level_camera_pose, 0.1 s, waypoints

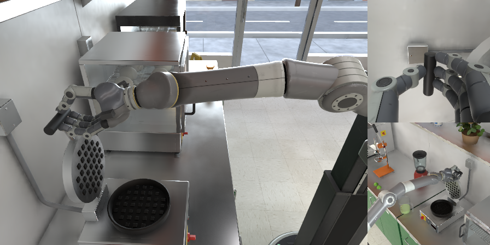R -311 358 562, -96 27 5, 27 96 -1, 14, tips 0 -17 174, 30 20 178, 0 20 178, -30 20 178. Camera 1718, -1 57 82, 100 1 0
R422589390404527505527596499014t500500500i500500500m500500500r500500500

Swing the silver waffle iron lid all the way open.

R421590390404526505526597498011i500498500m500497499r500497500
